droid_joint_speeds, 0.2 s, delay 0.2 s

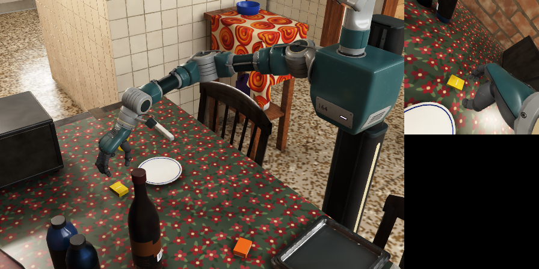R joints 63 58 -65 78 67 -53 15, 654 -348 69, -1 0 -100, 100 9 0, 55, tips 15 12 124, 24 82 125, 6 82 125, -10 40 65, -21 39 59. Torso joints 627. Camera 1033 651 856, -49 -69 -54, -82 58 0

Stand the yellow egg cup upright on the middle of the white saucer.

[-0.14, 0.42, 0.11, 0.14, 0.10, 0.05, 0.11, 0.36, 0.000, 0.000, 0.000, 0.000, 0.000, 0.000, 0.000, 0.000, 0.000, 0.000, 0.000, 0.000, 0.000, 0.000, 0.000, 0.000]
